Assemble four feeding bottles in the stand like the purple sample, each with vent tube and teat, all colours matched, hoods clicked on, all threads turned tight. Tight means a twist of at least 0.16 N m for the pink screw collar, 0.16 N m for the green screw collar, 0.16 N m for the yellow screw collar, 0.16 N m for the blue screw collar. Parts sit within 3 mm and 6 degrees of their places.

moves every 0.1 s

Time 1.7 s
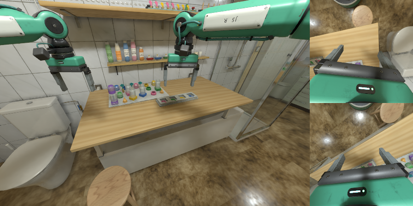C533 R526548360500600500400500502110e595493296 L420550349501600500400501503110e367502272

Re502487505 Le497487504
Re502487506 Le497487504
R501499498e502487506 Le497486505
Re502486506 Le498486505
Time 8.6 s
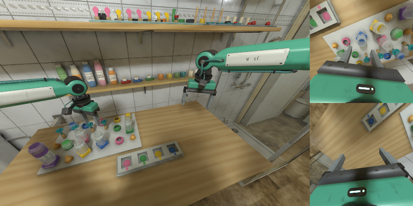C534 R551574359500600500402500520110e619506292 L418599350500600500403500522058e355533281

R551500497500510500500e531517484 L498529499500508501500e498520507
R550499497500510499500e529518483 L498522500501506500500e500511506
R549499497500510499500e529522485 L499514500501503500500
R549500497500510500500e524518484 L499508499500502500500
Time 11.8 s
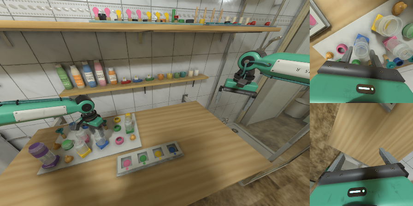C533 R593574358500600500413500549110e642523278 L417623352501600500406501534044e354543286

hold
hold
L500498499
L500490499500499500500
L503482499500498500500
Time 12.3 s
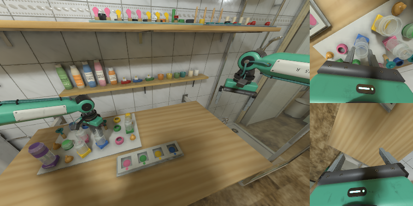C533 R593574358500600500413500549110e642523278 L417621352501600499406501533040e354542286

L512477497500496500500e506489505
L524475497500493500500e512483511
L536480496500490501500
L546487495500489501500
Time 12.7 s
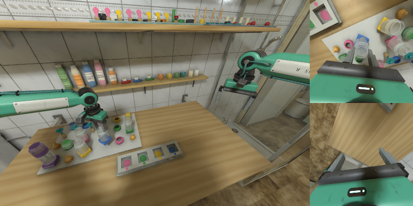C533 R593574358500600500413500549110e642523278 L427612351500600499403500523040e359536290

L550492495501489499500
L550495495501489499500e530487528
L550497494501489499500e533486528
L551497494501489499500e534488527
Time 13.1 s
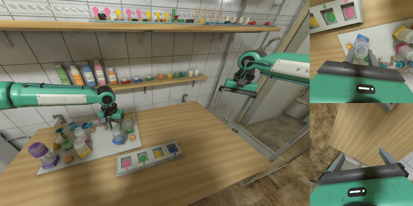C533 R593574358500600500413500549110e642523277 L449610349500600500400500506040e372530302

L551497494501489499500e536491527
L550497495501489499500e538492525
L550497495501489499500e540491523
L550497495501489498500e542494522
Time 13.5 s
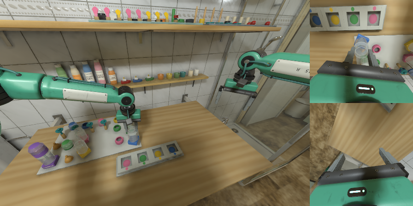C534 R593574358500600500413500549110e642523277 L472609346501600501401501488040e389525313

L550497495501489498500e542494520
L550498494501489499500e544495518
L550497494501489499500e546495516
L549497494501489499500e545497513
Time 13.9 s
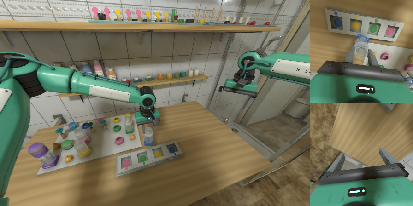C533 R593574358500600500413500549110e642523277 L494608344501600502404502471040e408522321

L550498495501489498500e546498511
L549500495501489498500e546500509
L544502495501490499500e543502507
L538505495501491499500e538504505
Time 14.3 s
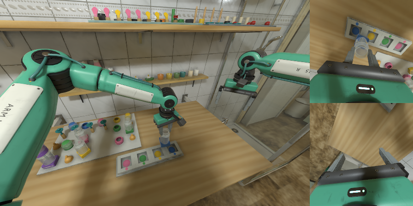C533 R593574358500600500413500549110e641523277 L516609343502600503410503456040e428522325

L529508496501493499500
L519510497501495499500
L509509498500497499500
L503507499500498499500
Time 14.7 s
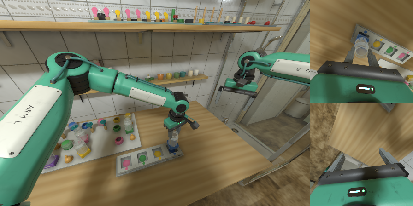C533 R593574358500600500413500549110e641522278 L526613342503600504415504448040e438524326

hold
hold
hold
hold
hold
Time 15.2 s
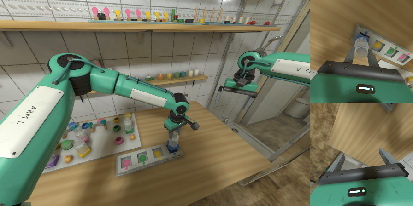C533 R593574358500600500413500549110e641522277 L526614342503600504415505447040e438524326

L497499499
hold
hold
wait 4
L498501497500501500500
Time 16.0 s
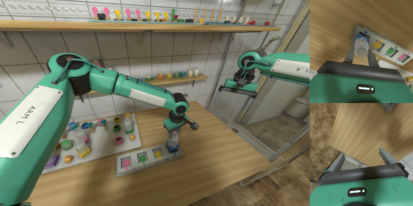C533 R593574358500600500413500549110e641522277 L526614342503600504415505448040e438524326

L498502496
L498505497
L499507498
L499506499
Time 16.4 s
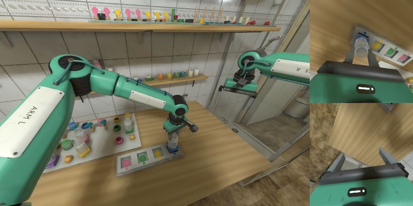C533 R593574358500600500413500549110e641522277 L525616341503600504415505448040e438526327

L499503499
L499502498
L499501498
L499501498
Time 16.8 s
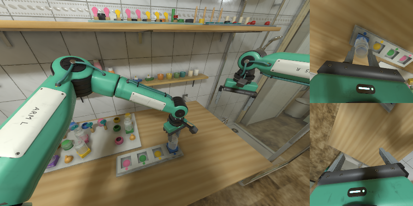C533 R593574358500600500413500549110e641522277 L525618341503600504415505448040e438526327

L498501498499501500500
L499502500498501501500
L500504502497500502500
L501506502497500502500
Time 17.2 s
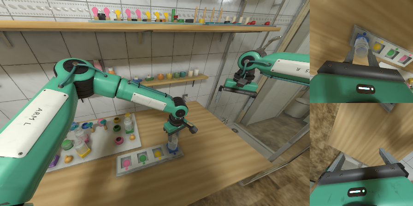C533 R593574358500600500413500549110e641522277 L526619341501600501414502449040e439528328

L500506501498500501500
L500505500
L499504499e504502501
hold
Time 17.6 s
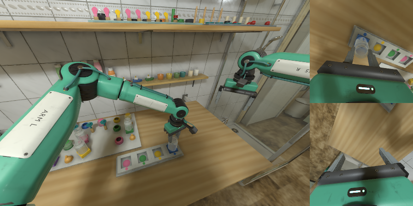C534 R593574358500600500413500549110e641522277 L526622342501600499414500449040e441530328

hold
hold
hold
L499500499500500500516
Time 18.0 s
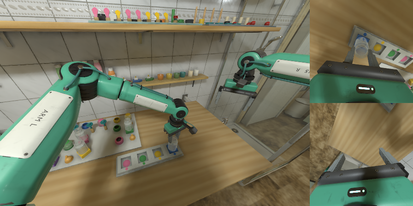C533 R593575358500600500413500549110e641523278 L526622342501600499414500449040e441530328

hold
L499500499
hold
L499497499
L498490499
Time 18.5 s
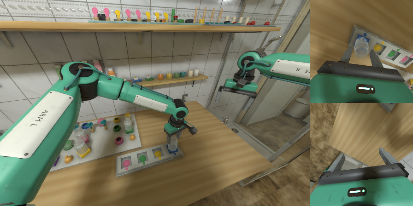C533 R593574358500600500413500549110e641523277 L526623342501600499414500449056e441530328

L496481499500499500500
L486476498500497500500
L474476498500496500500
L459481498500496500500e464485492
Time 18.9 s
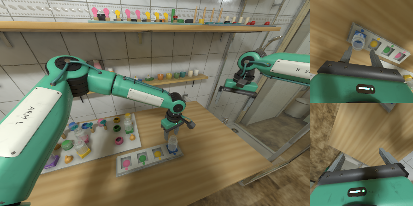C533 R593575358500600500413500549110e641523277 L520613341500600500416500446056e433525327

L449489497500495500503e456487490
L445495497500495500500e453494490
L446498498499495500500e453498489
L446500498499495500500e454500487
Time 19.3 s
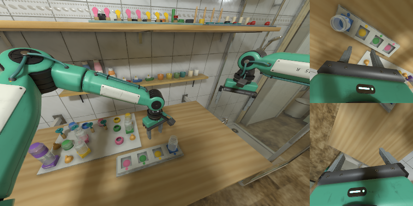C533 R593574358500600500413500549110e641523278 L500610341501600500420500440059e412520321

L446500497500495501500e454501484
L445501497500494501500e454502481
L445500497500494500500e454503478
L445499497500495500500e455505476
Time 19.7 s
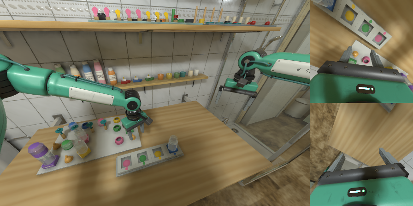C533 R593574358500600500413500549110e642523277 L473611340501600500426500433059e391520312

L445500497500495501500e457507475
L446501498500495501500e457509472
L446501497499495500500e457518471
L445500497500494500500e456525468
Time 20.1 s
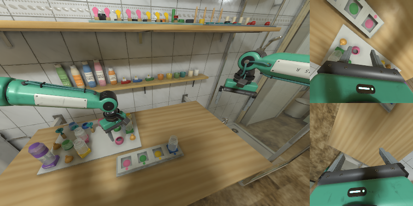C533 R593574358500600500413500549110e642523278 L449611339501600499431500427059e370526299

L446500497500494501500e461523467
L446500497500495501500e464529466
L446500498500495501500
L445501497500495500500
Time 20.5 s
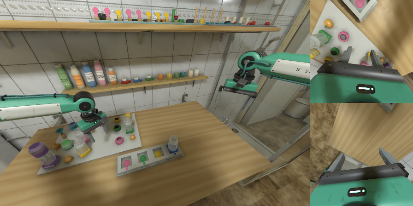C533 R593574358500600500413500549110e642523278 L426611339501600500438500422059e353538282

L447500497500495500500
L452501497500495501500
L457502498500495501500e486520474
L466503499500496501500
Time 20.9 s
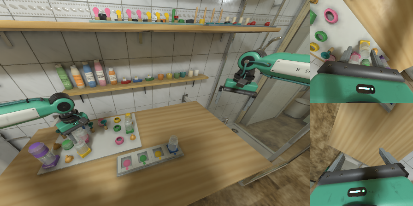C533 R593574358500600500413500549110e642523278 L404612338502600500444501417059e344547266

L475505499
L485504499500499501500
L492504498
L497502499500499500500
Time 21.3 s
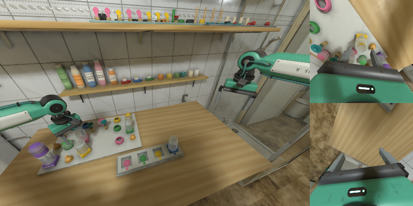C533 R593574358500600500413500549110e642523278 L396615338501600500446500416059e342551262

hold
hold
hold
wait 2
L502499499
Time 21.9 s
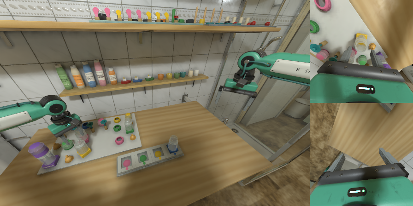C533 R593574358500600500413500549110e642523278 L396615338501600500446500416059e342551262

hold
hold
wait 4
L501510499
L501520499
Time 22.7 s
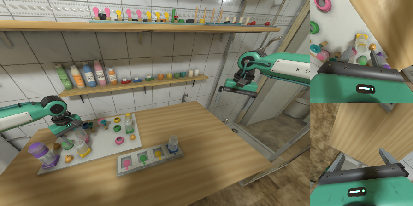C533 R593574358500600500413500549110e642523278 L396615338501600500446501416059e342551262

L501518499
L500510499
L500504499
hold
